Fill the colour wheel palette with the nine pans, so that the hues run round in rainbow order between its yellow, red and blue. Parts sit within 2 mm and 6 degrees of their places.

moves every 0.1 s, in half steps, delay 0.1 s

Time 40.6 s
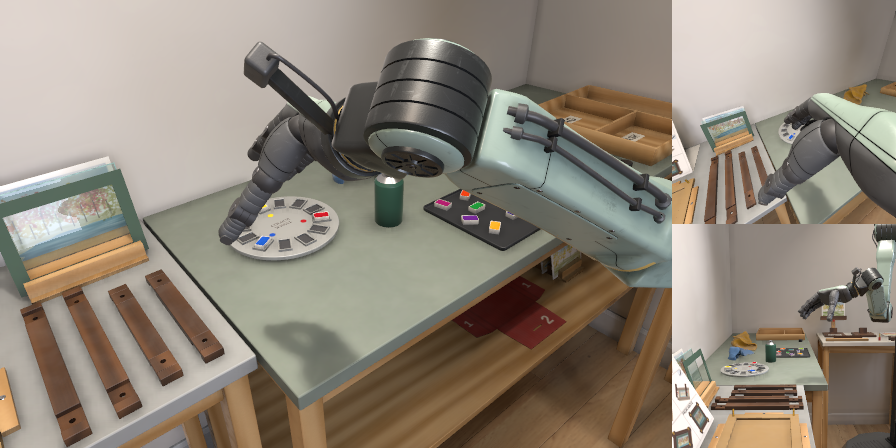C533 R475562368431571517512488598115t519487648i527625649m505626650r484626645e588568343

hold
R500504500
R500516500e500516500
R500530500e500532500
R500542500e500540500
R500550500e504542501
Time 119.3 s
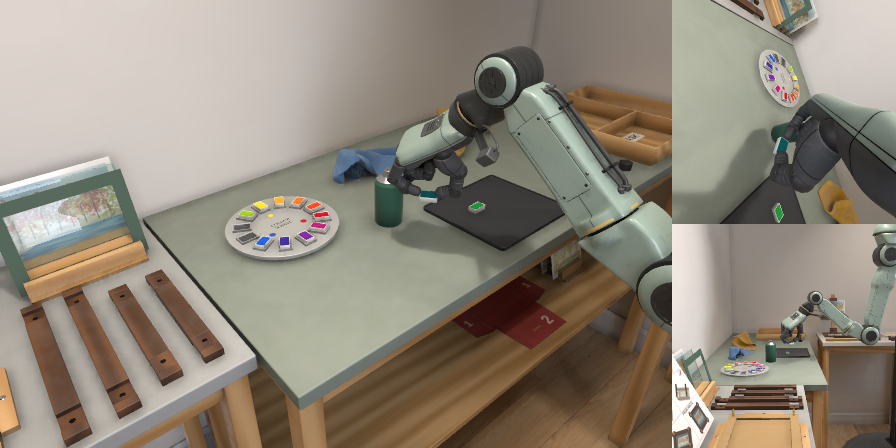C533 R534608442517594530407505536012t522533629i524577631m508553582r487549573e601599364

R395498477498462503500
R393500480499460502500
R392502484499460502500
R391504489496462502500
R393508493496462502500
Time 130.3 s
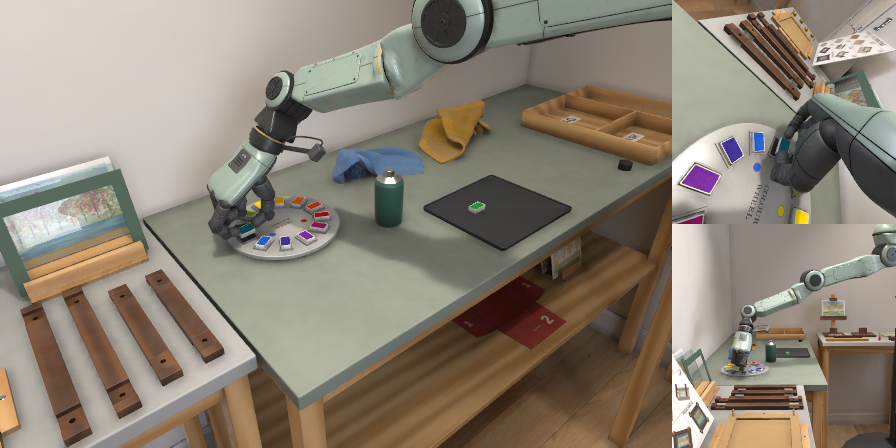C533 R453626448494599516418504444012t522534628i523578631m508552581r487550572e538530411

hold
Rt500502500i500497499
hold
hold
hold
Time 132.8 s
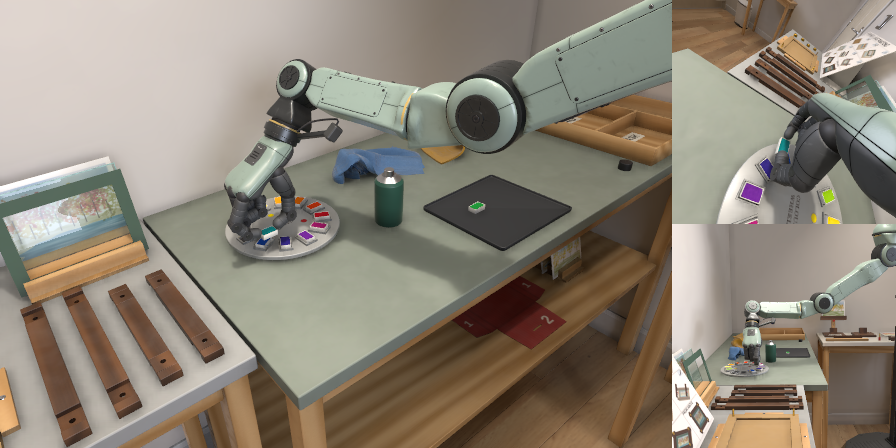C533 R465621436506600496418503442012t522534629i523577631m508552581r487550572e549556404

R509496494
R505496496
hold
hold
hold
B504500500
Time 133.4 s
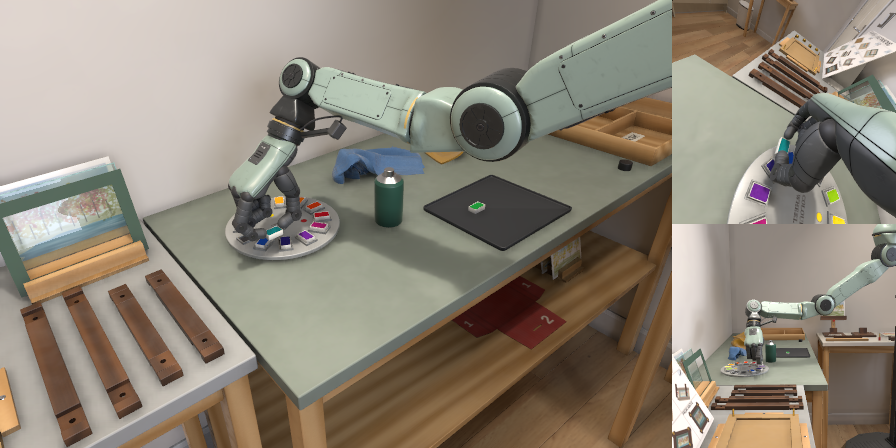C533 R467620435508600495418503443012t522534629i523577631m508552581r487550572e550559403

B515500500
B529500500
B538500500
B538500500
R499502502498500499500 B529500500
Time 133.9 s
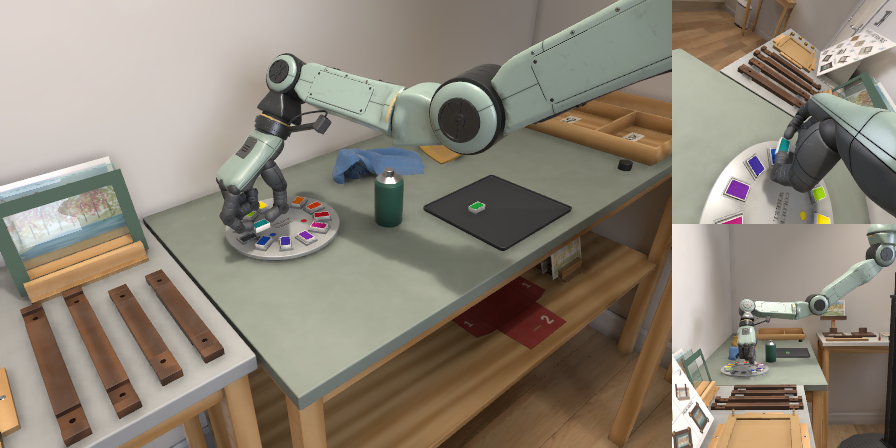C533 R459620442508600495418503443012t522534629i523577631m508552581r487550572e542559410

B514500500
hold
hold
hold
hold
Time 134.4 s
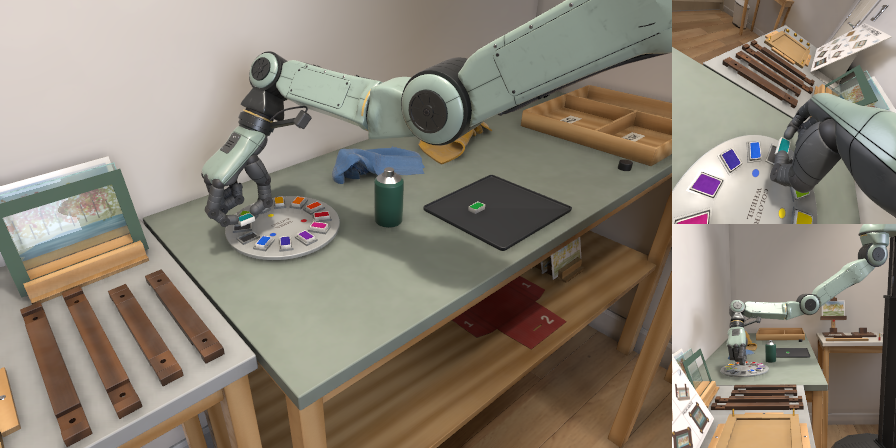C533 R454620446508600494418503443012t522534629i523577631m508552581r487550572e536558416

hold
hold
hold
R501510498
R500524500
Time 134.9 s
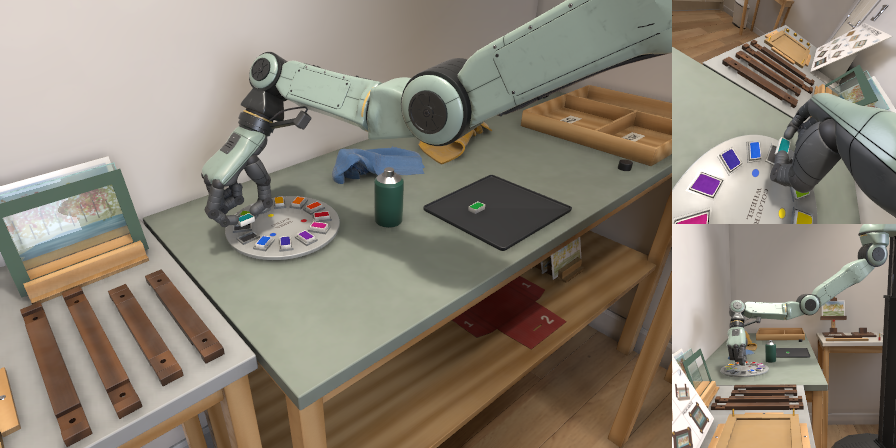C533 R453620447508600494418503443012t522534629i523577631m508552581r487550572e536558416

R500528500
R501522498
R501516498
R501510498
R500504500
